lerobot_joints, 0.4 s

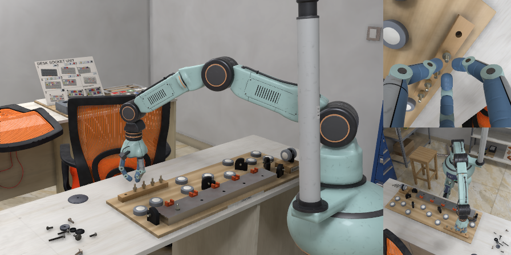R joints -26 60 56 -4 57 28, 582 291 88, 1 0 -100, 100 0 1, 16, tips 0 -16 147, 14 8 146, -14 7 146. Torso joints 284. Base. Camera -651 1129 748, 71 -64 -30, -67 -75 2
{"j1.pos": -25.8, "j2.pos": 59.8, "j3.pos": 56.5, "j4.pos": -4.1, "j5.pos": 56.7, "j6.pos": 27.8, "grip.pos": 11, "thumb_x.pos": 0.0, "thumb_y.pos": -15.6, "thumb_z.pos": 146.6, "index_x.pos": 14.0, "index_y.pos": 8.0, "index_z.pos": 146.4, "middle_x.pos": -13.9, "middle_y.pos": 7.5, "middle_z.pos": 146.4, "t1.pos": 284.4, "forward.pos": 0.0, "left.pos": 0.0, "turn_left.pos": 0.0}

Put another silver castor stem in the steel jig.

{"j1.pos": -25.8, "j2.pos": 62.3, "j3.pos": 55.8, "j4.pos": -4.2, "j5.pos": 54.9, "j6.pos": 27.9, "grip.pos": 11, "thumb_x.pos": 0.0, "thumb_y.pos": -15.7, "thumb_z.pos": 146.3, "index_x.pos": 13.8, "index_y.pos": 8.0, "index_z.pos": 146.4, "middle_x.pos": -14.4, "middle_y.pos": 7.9, "middle_z.pos": 146.1, "t1.pos": 284.3, "forward.pos": -0.3, "left.pos": 0.3, "turn_left.pos": 0.0}
